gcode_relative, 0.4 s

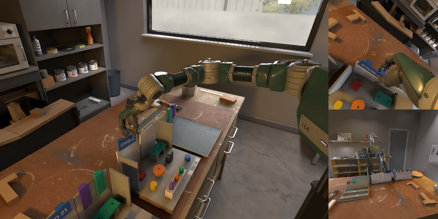R 653 -179 188, -8 13 -99, 87 -47 -14, 11, tips 15 34 124, 24 60 125, 6 60 125, -10 43 56, -22 42 51. Base. Camera 536 458 656, -2 -87 -49, -100 1 2

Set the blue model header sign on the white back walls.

G91 G1 X0.0 Y-1.9 Z-3.0 A0.0 B0.0 C0.0 S0.0
